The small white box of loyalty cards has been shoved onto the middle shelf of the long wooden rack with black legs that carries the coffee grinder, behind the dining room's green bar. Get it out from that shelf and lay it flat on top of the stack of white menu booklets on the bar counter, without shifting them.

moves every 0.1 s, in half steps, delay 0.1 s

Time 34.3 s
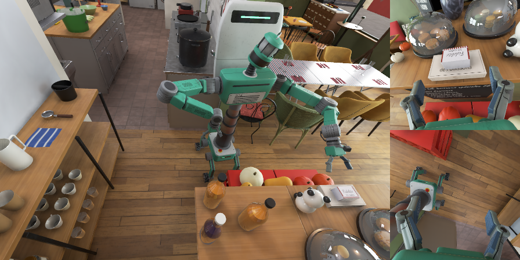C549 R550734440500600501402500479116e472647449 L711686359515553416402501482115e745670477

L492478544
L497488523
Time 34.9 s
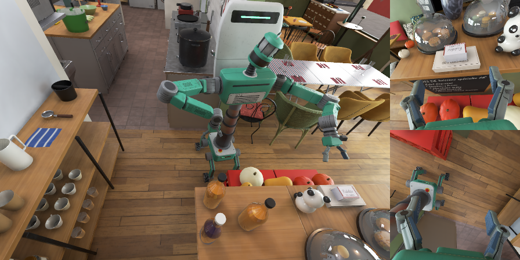C549 R550734440500600501402500479116e472647449 L709681369515553417402501482115e749668482

hold
L499498503
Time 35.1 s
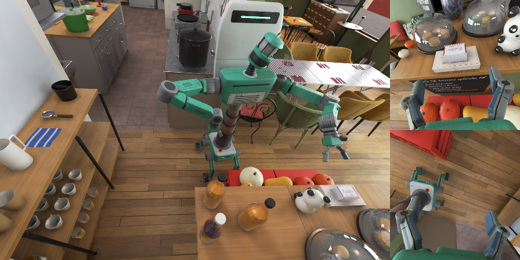C549 R550734440500600501402500479116e472647449 L709681369515553417402501482116e749668482

hold
hold
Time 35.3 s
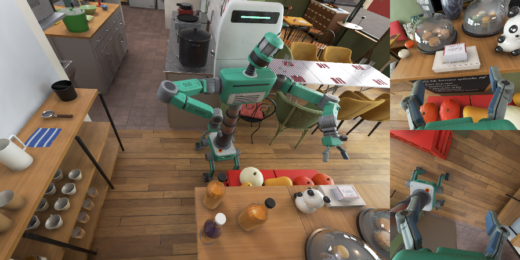C549 R550734440500600501402500478116e472647449 L709681369515553417402501482116e749668482

hold
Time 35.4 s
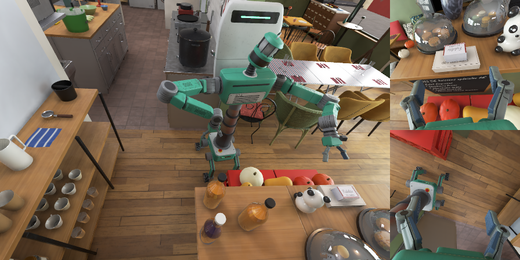C549 R550734440500600501402500478116e472647449 L709681369515553417402501482116e749668482

L499496503
done
